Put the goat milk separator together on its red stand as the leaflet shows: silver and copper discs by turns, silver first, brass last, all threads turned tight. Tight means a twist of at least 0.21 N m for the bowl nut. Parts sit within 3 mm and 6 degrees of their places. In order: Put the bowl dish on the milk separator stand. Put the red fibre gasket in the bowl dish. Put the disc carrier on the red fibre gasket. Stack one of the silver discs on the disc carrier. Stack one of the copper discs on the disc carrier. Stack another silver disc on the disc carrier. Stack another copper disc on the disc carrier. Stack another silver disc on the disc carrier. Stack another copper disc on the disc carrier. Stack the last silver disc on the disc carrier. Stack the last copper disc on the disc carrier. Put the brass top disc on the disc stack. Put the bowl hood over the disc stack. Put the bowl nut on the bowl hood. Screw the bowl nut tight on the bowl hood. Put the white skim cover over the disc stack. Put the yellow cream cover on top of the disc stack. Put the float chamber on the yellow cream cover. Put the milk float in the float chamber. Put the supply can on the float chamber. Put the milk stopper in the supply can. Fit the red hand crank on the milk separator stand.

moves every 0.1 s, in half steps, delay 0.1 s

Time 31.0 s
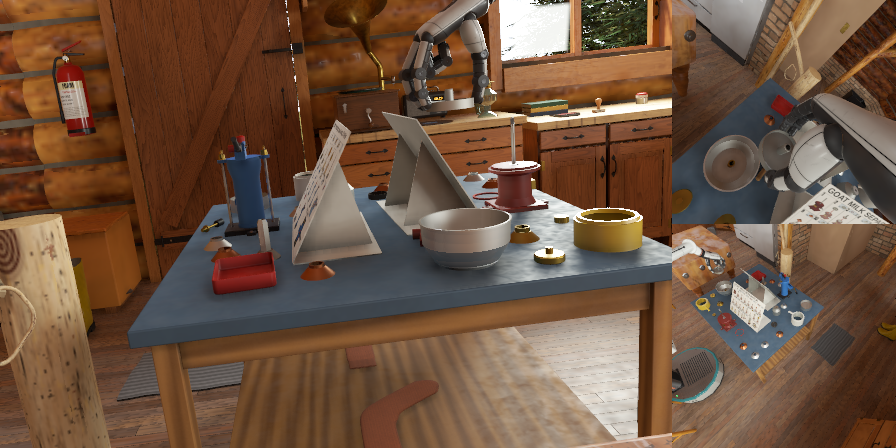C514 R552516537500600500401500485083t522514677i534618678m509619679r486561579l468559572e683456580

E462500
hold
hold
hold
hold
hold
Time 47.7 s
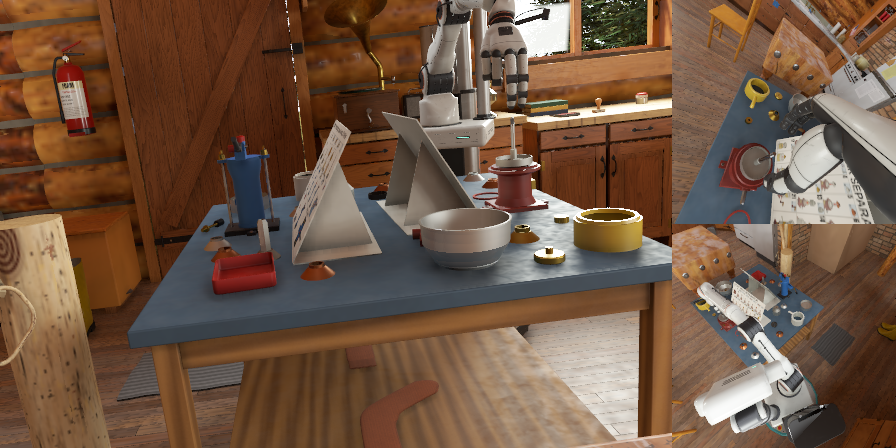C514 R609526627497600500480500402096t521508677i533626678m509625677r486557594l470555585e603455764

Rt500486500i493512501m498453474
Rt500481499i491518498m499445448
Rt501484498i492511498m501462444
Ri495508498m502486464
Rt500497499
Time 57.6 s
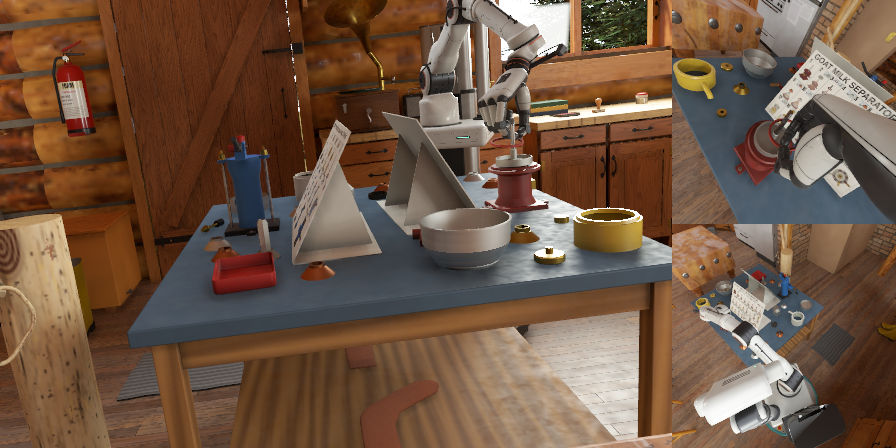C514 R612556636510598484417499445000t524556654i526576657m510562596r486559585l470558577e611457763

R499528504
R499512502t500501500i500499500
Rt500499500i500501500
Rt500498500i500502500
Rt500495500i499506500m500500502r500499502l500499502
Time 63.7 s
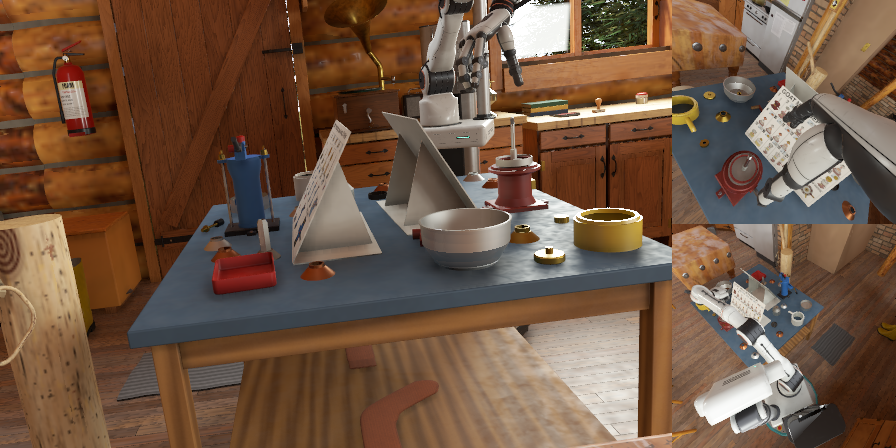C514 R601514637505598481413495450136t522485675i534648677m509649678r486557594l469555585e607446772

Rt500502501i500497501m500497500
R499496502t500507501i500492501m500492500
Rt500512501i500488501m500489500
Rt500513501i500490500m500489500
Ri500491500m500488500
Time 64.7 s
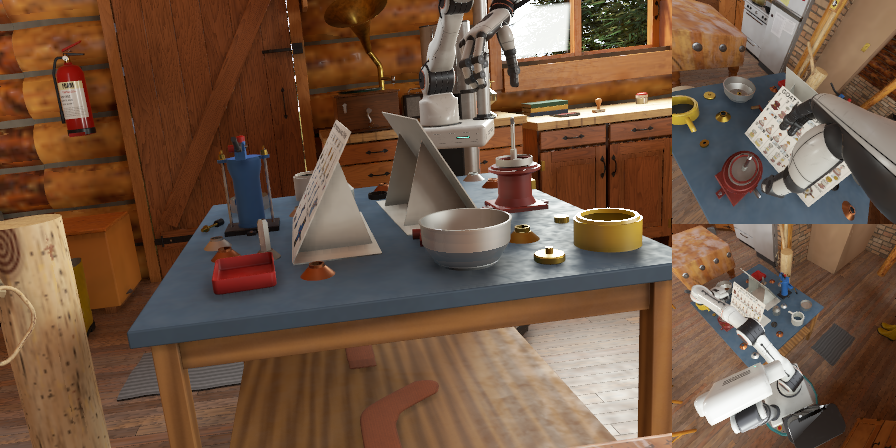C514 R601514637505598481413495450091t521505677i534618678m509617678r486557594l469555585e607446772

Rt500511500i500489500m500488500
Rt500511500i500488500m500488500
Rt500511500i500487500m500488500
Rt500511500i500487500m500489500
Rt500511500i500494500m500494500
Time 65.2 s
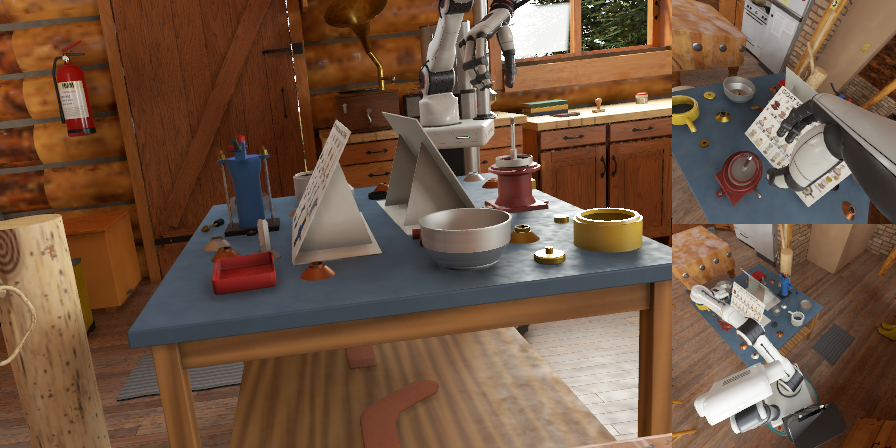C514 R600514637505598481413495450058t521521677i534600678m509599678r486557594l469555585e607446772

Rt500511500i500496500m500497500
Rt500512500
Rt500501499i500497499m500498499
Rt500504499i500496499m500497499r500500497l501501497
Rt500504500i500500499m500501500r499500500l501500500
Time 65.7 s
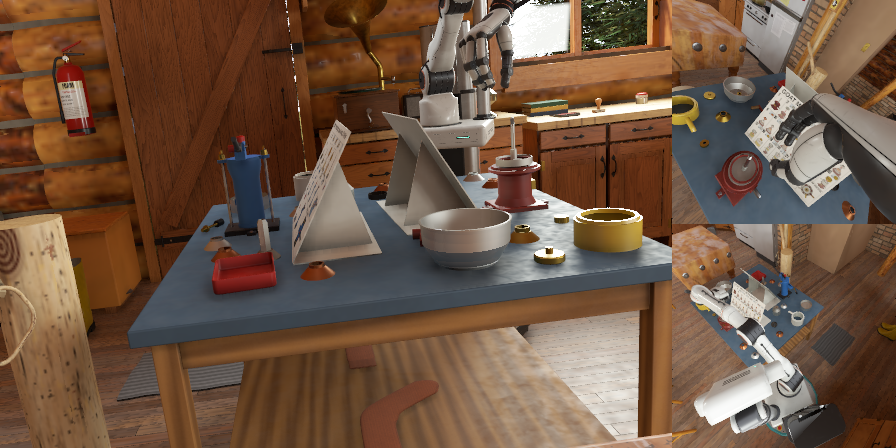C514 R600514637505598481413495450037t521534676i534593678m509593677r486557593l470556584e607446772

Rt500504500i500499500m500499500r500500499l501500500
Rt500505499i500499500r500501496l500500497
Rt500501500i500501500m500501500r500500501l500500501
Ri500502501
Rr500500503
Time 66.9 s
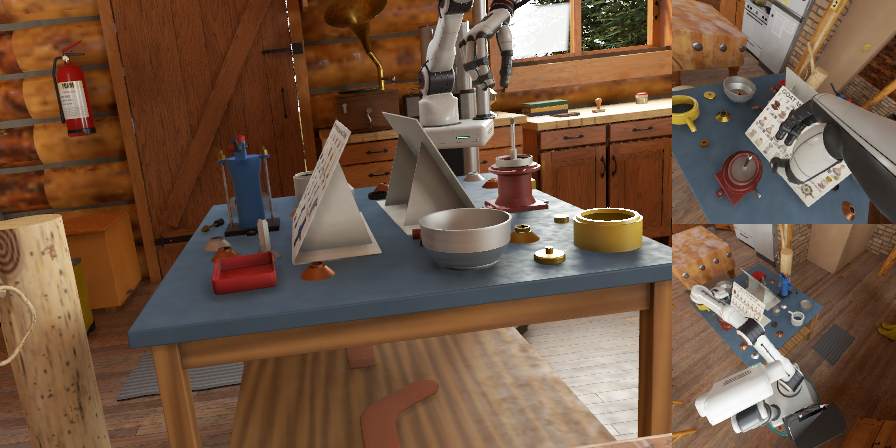C514 R600514638505598481414495450034t521539676i534594678m509594678r486557594l470555585e605446773

B499482510
B499478513
B498475515
B498471517
B498466519
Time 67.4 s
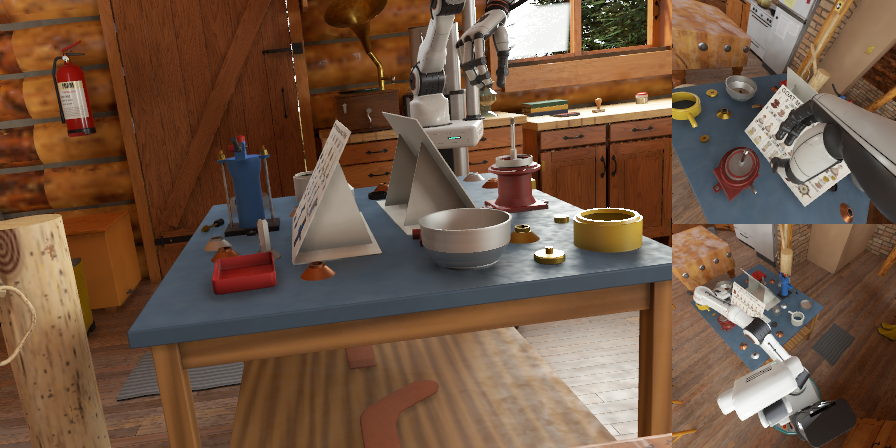C514 R600514642506598481416495446034t521539676i534594678m509594678r486557594l470555585e600446777

B498462521
B498459523
B498456525
B498454527
B497450529
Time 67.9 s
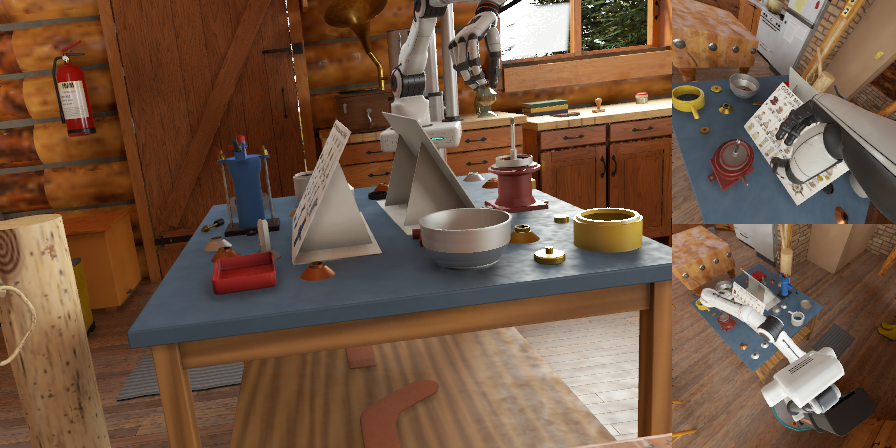C514 R597514650507598482420495440034t521539676i534594678m509594678r486557594l470555585e586446785

B497447530
B497443533
B498441534
B498439535
B498436537
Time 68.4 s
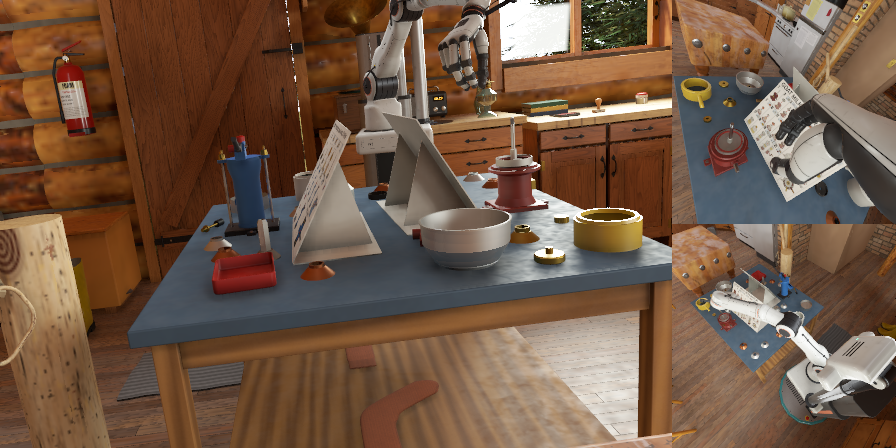C514 R593514663510598483429495430034t521539676i534594678m509594678r486557594l470555585e561446796

B497435537
B497432539
B497430540
B498430540
B498428541
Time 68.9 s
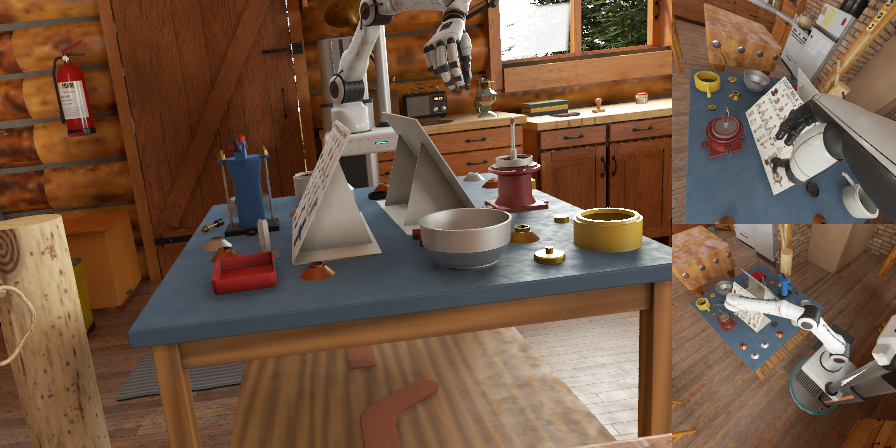C514 R585514677512598485440495420034t521539676i534594678m509594678r486557594l470555585e534446804

B497427542
B497425543
B497426542
B498426542
B498426543
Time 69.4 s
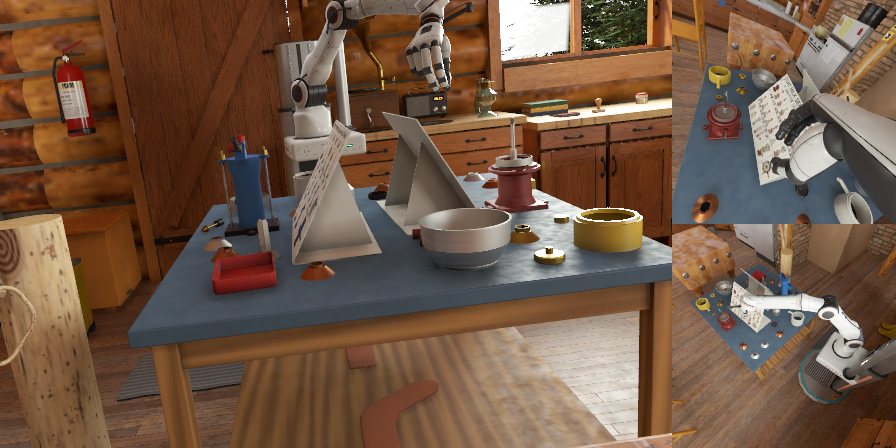C514 R574514690514598487454495411034t521539676i534594678m509594678r486557594l470555585e503446807

B498426543
B497426543
B497426542
B497427541
B498428541
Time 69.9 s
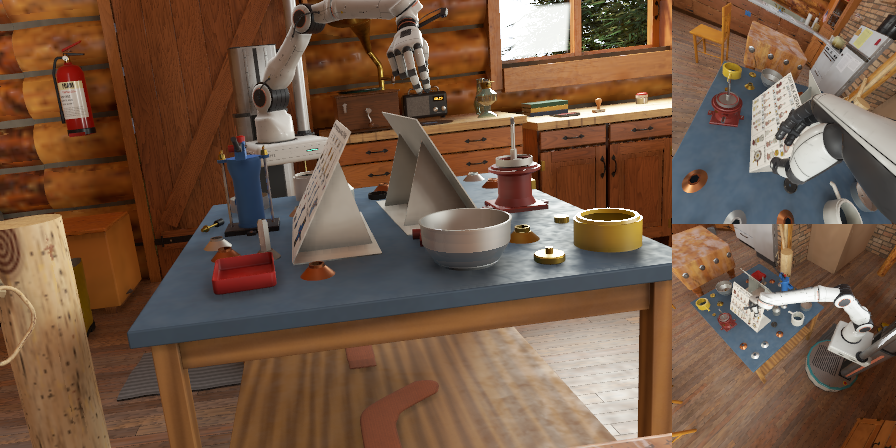C514 R563514701516598489468495405034t521539676i534594678m509594678r486557594l470555585e479446807

B498430541
B497430541
B497432539
B497433538
B498436536
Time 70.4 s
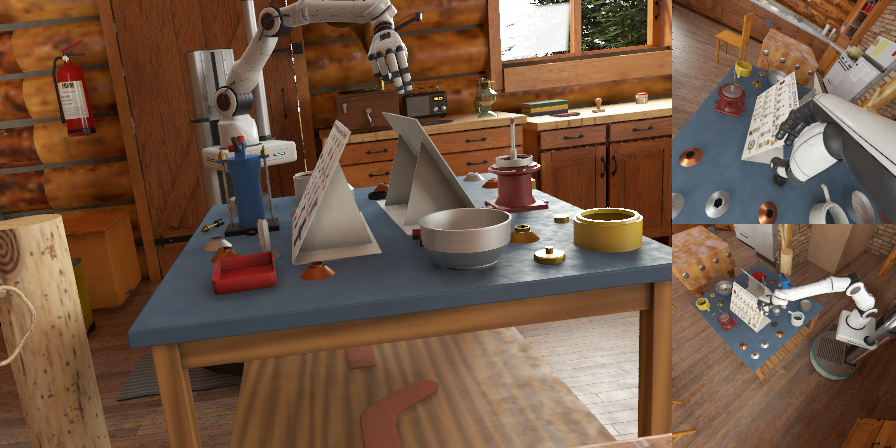C514 R550514711518598492483495402034t521539676i534594678m509594678r486557594l470555585e450446802

B498437536
B497439535
B497443533
B498445532
B498448530
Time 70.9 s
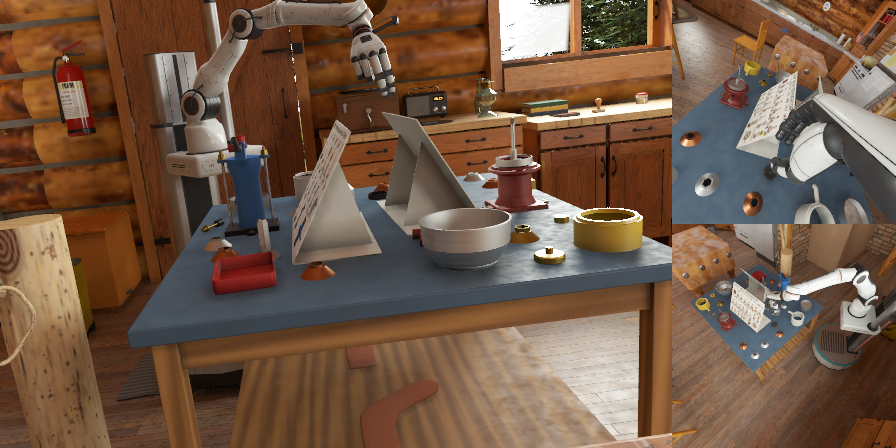C514 R536513717519598495498495400034t521539676i534594678m509594678r486557594l470555585e422446792

B498451528
B498455526
B498458524
B497461522
B498465520
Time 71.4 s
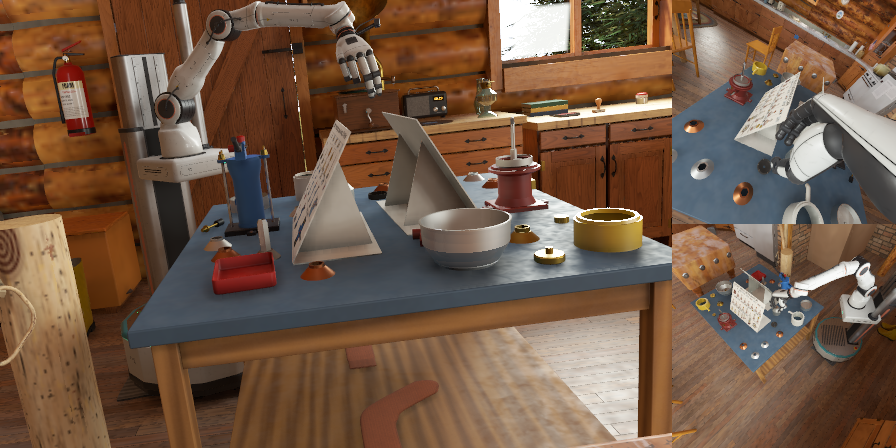C514 R526514720519598496508495400034t521539676i534594678m509594678r486557594l470555585e405446783

B498468518
B498472516
B498476514
B499480511
B499484509
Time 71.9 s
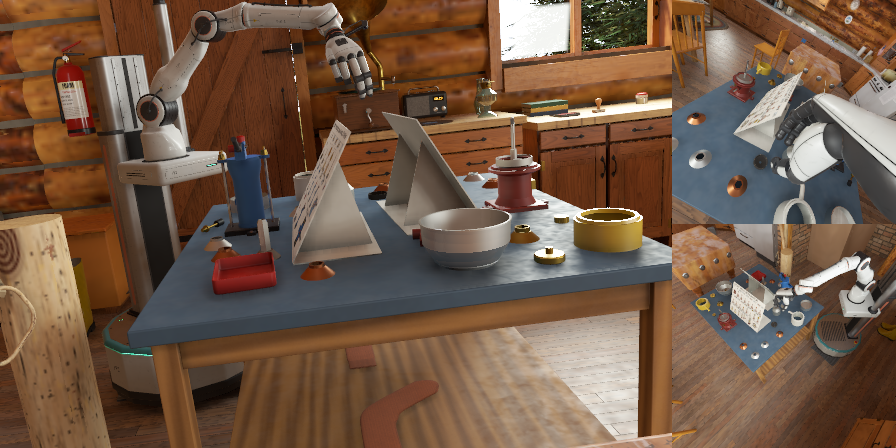C514 R519514722519598498514495401034t521539676i534594678m509594678r486557594l470555585e396446777

B499488507
B500492505
B500496503
B500497502
B501493503
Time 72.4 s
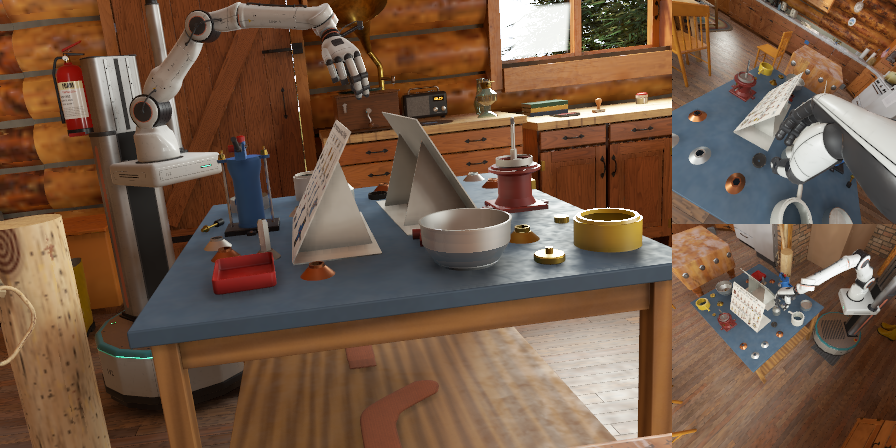C514 R518514722519598498516495401034t521539676i534594678m509594678r486557594l470555585e393446776

B503486507
B504479512
B505472516
B507466519
B508460523
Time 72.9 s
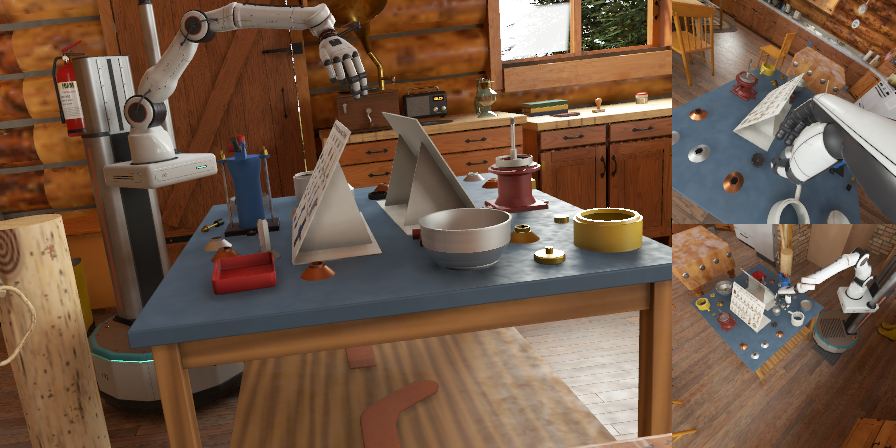C514 R515514721519598499520495402034t521539676i534594678m509594678r486557594l470555585e388446768

B509455526
B510450528
B511445531
B512441534
B513437536
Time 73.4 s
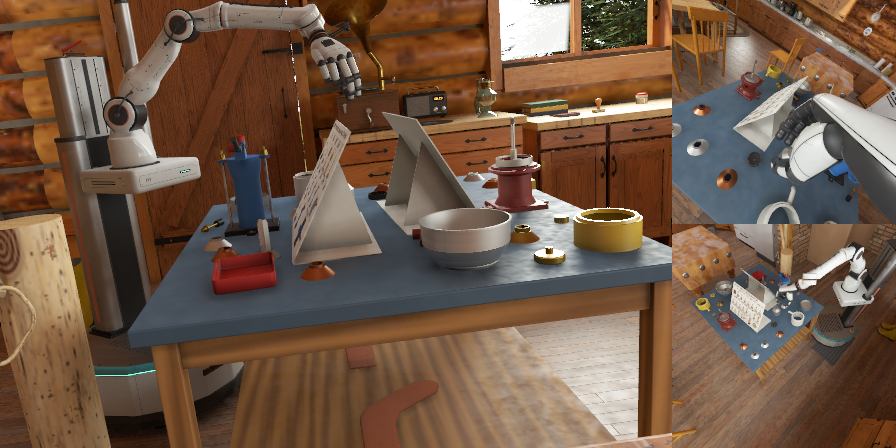C514 R509514718519598501531495405034t521539676i534594678m509594678r486557594l470555585e377446750

B514435537
B515433538
B515431539
B515431539
B515431539
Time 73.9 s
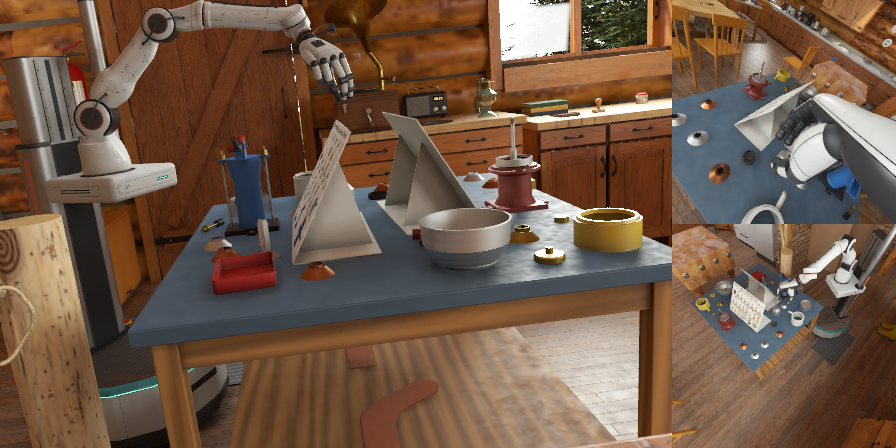C514 R503514713519598503543495410034t521539676i534594678m509594678r486557594l470555585e368446730

B515430540
B514432539
B514434538
B514436537
B512441533
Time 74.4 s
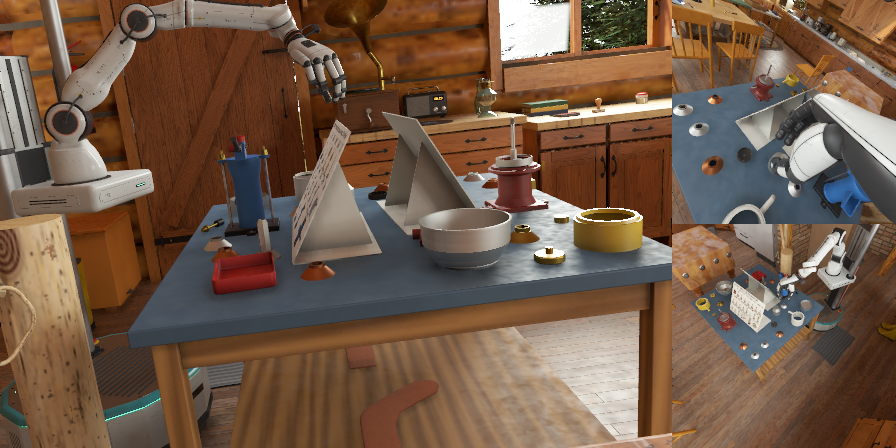C514 R495514706518598507557495418034t521539676i534594678m509594678r486557594l470555585e359446698

B511445532
B511449530
B510453526
B508458523
B506465520
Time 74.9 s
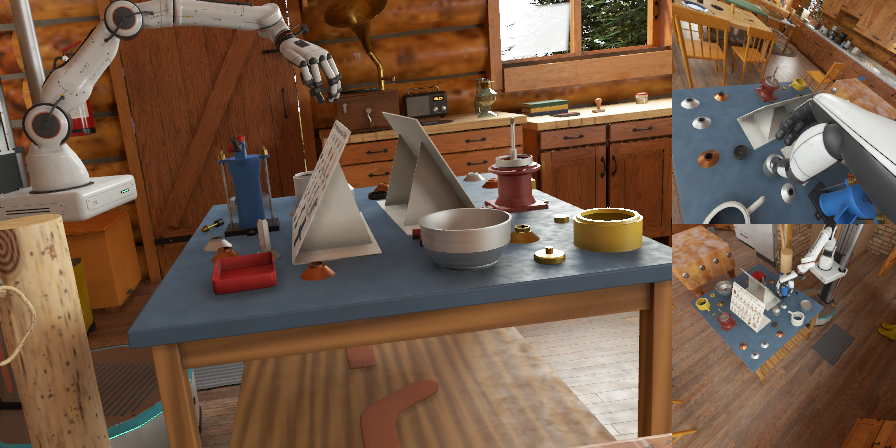C514 R491514700517598509566495425034t521539676i534594678m509594678r486557594l470555585e357446679

B505471517
B504478513
B503485509
B502492504
hold
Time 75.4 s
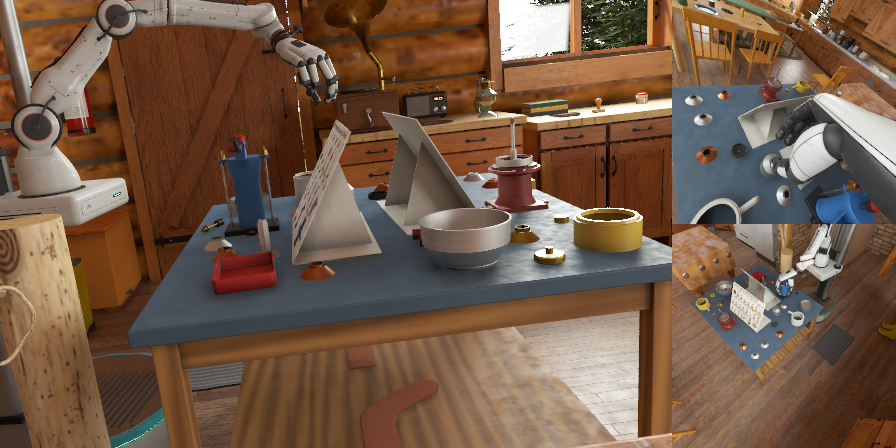C514 R489514698517598510569495428034t521539676i534594678m509594678r486557594l470555585e356446671

hold
hold
R490502468500506500500
R481508436500514502500
R475512410500520504500
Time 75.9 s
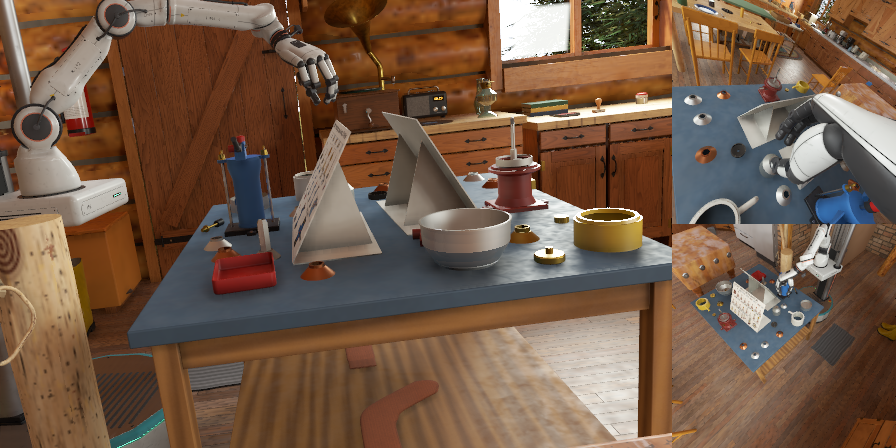C514 R488514694517598509567495426034t521539676i534594678m509594678r486557594l470555585e355444668

R471516400498524504500
R469518392498526506500
R469516394498524506500
R471516394498524506500
R469518392496526506500
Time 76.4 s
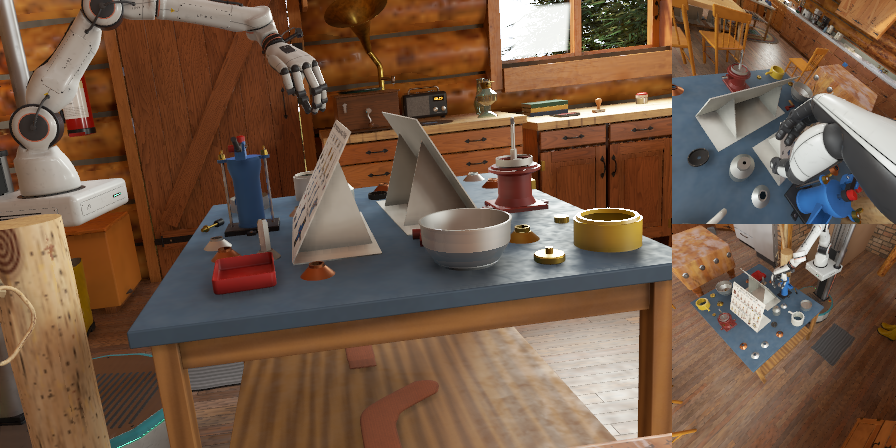C514 R480519666515599505550497413034t521539676i534594678m509594678r486557594l470555585e351439660

R469518390496526506500
R469518392498524506500
R471518392498526506500
R471516392498526504500
R471518394498524504500
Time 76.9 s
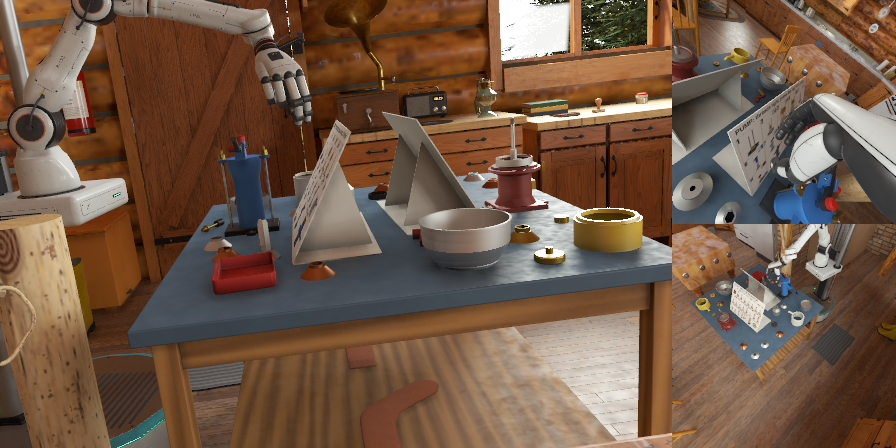C514 R472524640511599502530498405034t521539676i534594678m509594678r486557594l470555585e351437654

R469516394498524506500
R469518390500526506500
R471518394500524506500
R471522394498524506500
R471530396498524504500
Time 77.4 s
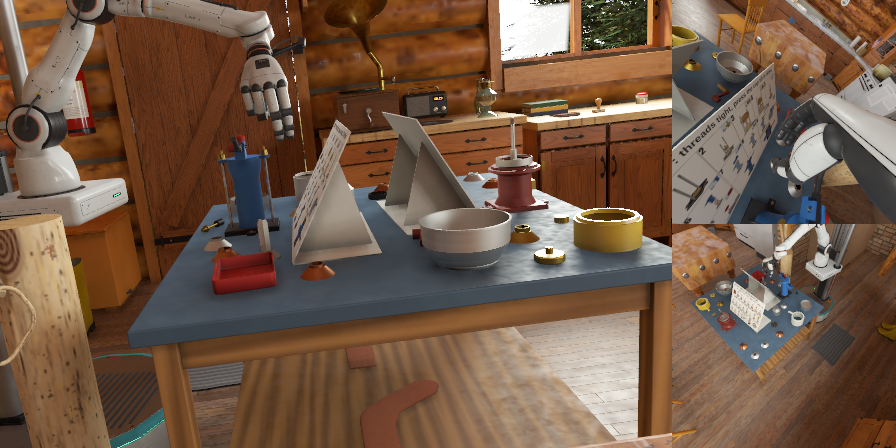C514 R463530608506600500505500400034t521539676i534594678m509594678r486557594l470555585e353438643

R473542402500524504500
R475554408500522504500
R477566416500520504500
R477574422500518504500
R477580426498516502500
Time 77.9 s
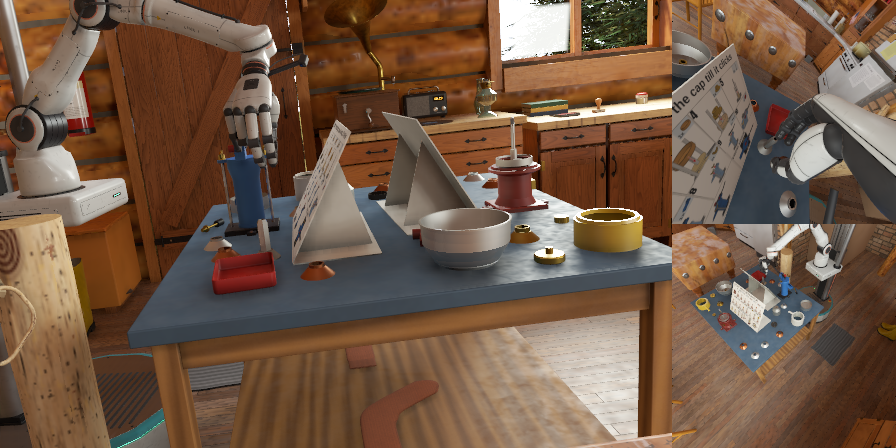C514 R456545583502600501484501401034t521539676i534594678m509594678r486557594l470555585e360445634

R479578430498516502500
R483566442500514502500
R489548458500510500500
R492526476498506500500
R496510490
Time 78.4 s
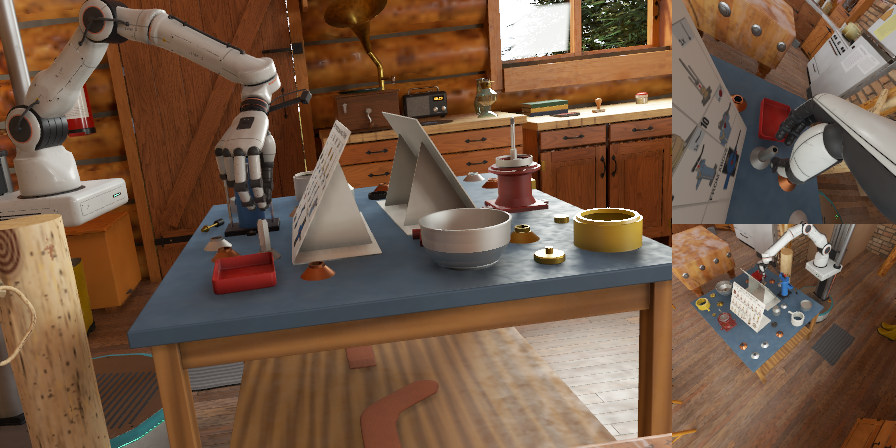C514 R451563567500600501472501404034t521539676i534594678m509594678r486557594l470555585e366454626

R498502498
R498500500
hold
R498498500
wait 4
R498498502
hold
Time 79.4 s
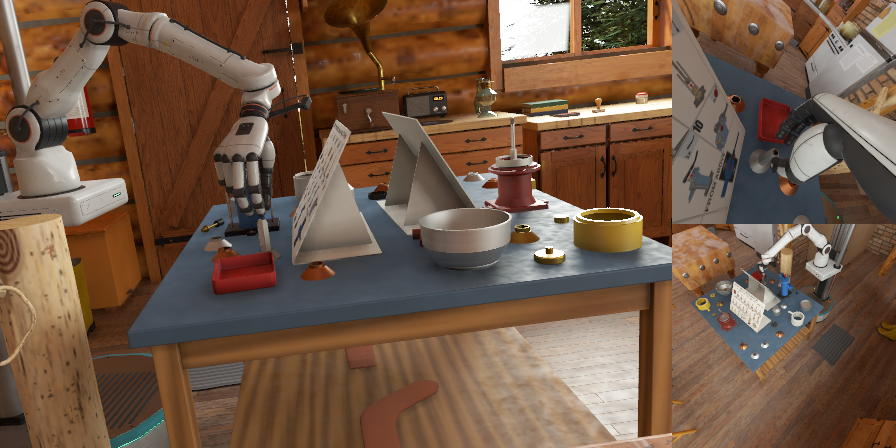C514 R451564566500600500471500404034t521539676i534594678m509594678r486557594l470555585e366454626

hold
hold
R498516502500502500500
R498532502500504500500
R500544502500504500500
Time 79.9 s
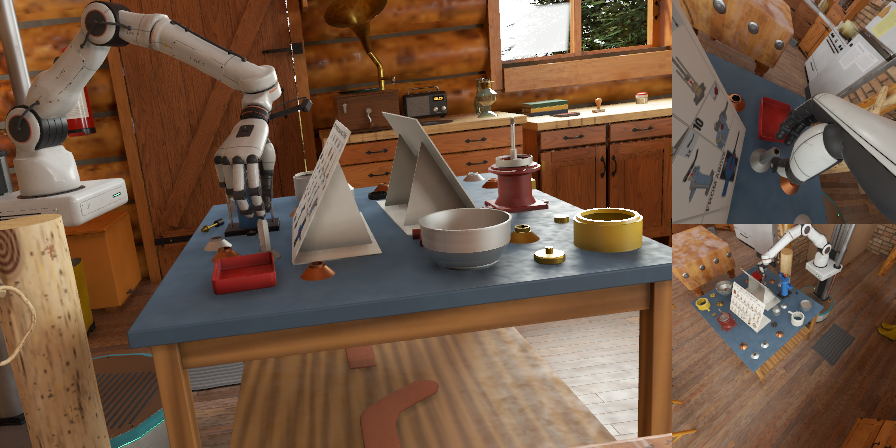C514 R451567567500600501470500405034t521539676i534594678m509594678r486557594l470555585e368456626

R500544502
R498538502
R498526500
R498510500
hold
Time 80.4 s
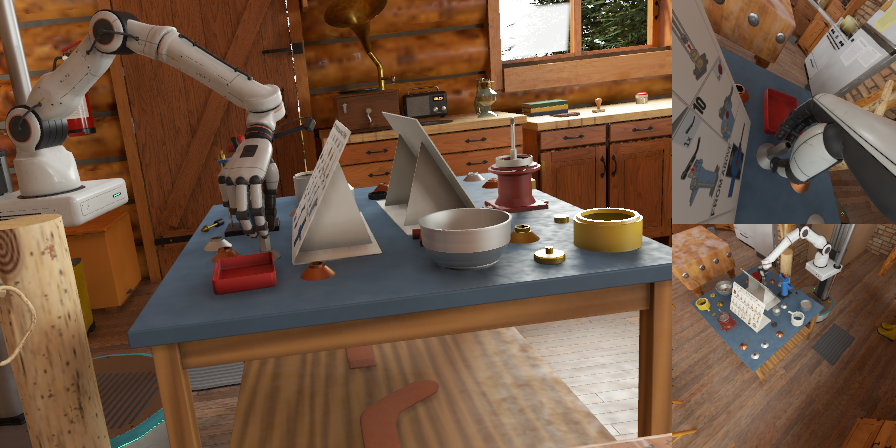C514 R451576567500600500469500405034t521539676i534594678m509594678r486557594l470555585e371460625

R498498500
Rt500502500i500498500m500498500
Rt500504500i500496500m500495500
Rt500504500i500496500
Rt500504500i500496500m500495500
Rt500503500i500496500m500495500
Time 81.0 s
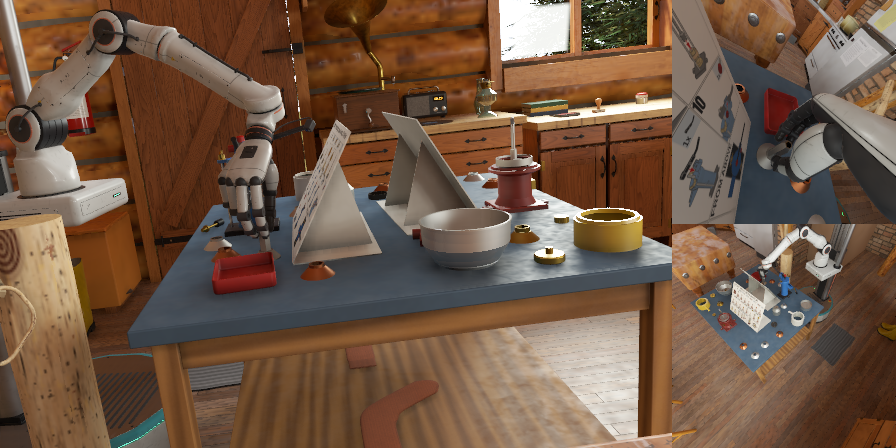C514 R451576567500600500469500405025t522543676i534590678m509589678r486557594l470555585e371460625

Rt500503500i500496500m501500500
Rt500503500i500496500m500502500
Rt500504500i500496500
Rt500504500i500495500
Rt500499500i500495500
